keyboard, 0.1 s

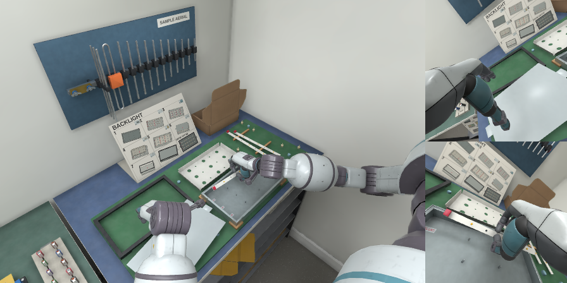R 117 874 790, -14 97 22, -52 -26 81, 0, tips 24 44 134, 27 70 135, 9 55 82. L -162 773 449, 0 100 1, 71 0 -70, 119, tips 21 14 152, 30 -130 154, 6 -130 154. Base. Camera 1783, 1 65 76, 100 -1 0

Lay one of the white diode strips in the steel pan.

R> a4 f4 s9 q2
